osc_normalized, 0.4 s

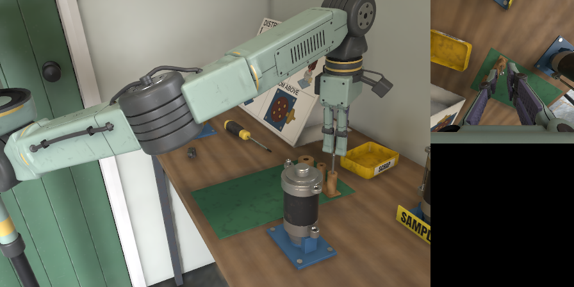R 840 -120 130, 0 0 -100, -79 -61 0, 18. Base. Camera 457 -702 497, 20 86 -47, 96 -27 -9

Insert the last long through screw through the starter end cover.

[0.011, -0.004, -0.109, 0.000, 0.000, 0.000, 0.70, 0.000, 0.000, 0.000]
